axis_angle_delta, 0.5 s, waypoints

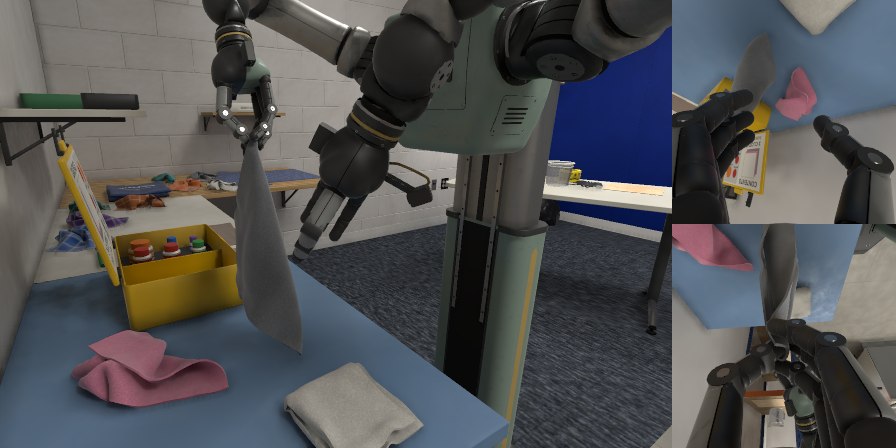R 473 -30 374, -1 39 -92, -100 -3 0, 0, tips 0 -8 144, 23 -6 143, 0 8 150, -23 -7 143. L 466 169 265, 23 -46 -86, 72 68 -16, 59, tips 0 39 145, 23 -37 146, 0 -38 147, -23 -37 146. Base. Camera 676 580 412, -49 -83 -28, -86 51 1

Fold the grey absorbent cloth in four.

right position: -0.2 -0.3 0.1; rotation: -1.00 -0.01 -0.07 6.1; gripper: 0.0; thumb: 0.0 1.1 -0.6; index: 0.0 0.0 0.0; middle: 0.0 -1.5 -0.6; ring: 0.0 0.0 0.0
left position: -0.6 0.7 -2.6; rotation: -0.44 -0.38 -0.82 21.7; gripper: 6.0; thumb: 0.0 0.0 0.0; index: 0.0 0.0 0.0; middle: 0.0 0.0 0.0; ring: 0.0 0.0 0.0
base: 0.0 0.0 0.0
